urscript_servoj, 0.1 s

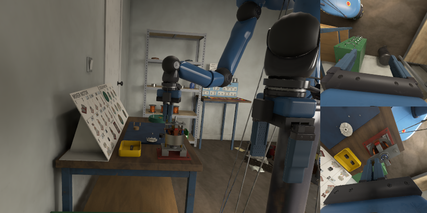R joints -30 19 85 0 -104 -40, 487 15 161, 0 0 -100, -94 35 0, 9. L joints 48 9 106 0 -115 -48, 345 510 201, 0 0 -100, 0 100 0, 94. Torso joints 834. Base. Camera 589 848 350, -8 -98 -16, -100 7 6
servoj([-0.5161, 0.3261, 1.4812, -0.0013, -1.8103, -0.6929]) # right
rq_move(231) # right
servoj([0.8374, 0.1547, 1.8477, -0.0008, -2.0018, -0.8382]) # left
rq_move(0) # left
set_torso([0.834])
set_base([0.000, 0.000, 0.0000])

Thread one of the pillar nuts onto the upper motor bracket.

servoj([-0.5153, 0.3266, 1.4768, 0.0003, -1.8069, -0.1786]) # right
rq_move(254) # right
servoj([0.8366, 0.1559, 1.8459, -0.0011, -2.0016, -0.8375]) # left
set_base([0.000, 0.000, -0.0001])
